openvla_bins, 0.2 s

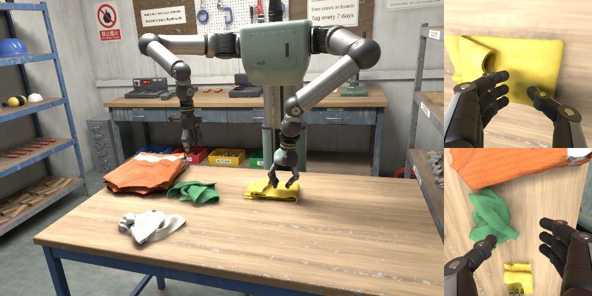R -130 -9 1458, 8 94 33, 33 -34 88, 65, tips 0 -42 145, 23 40 146, 0 40 146, -23 40 146. L 235 137 1341, -8 92 38, 94 19 -28, 27, tips 0 23 145, 23 -22 147, 0 -22 147, -23 -21 147. Base. Camera 1449, -8 -94 -33

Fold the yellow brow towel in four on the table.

128 128 128 128 128 128 131 128 128 128 128 128 128 128 128 128 128 128 128 128 137 131 128 127 127 45 128 128 129 128 128 128 128 129 128 128 128 128 128 128 128
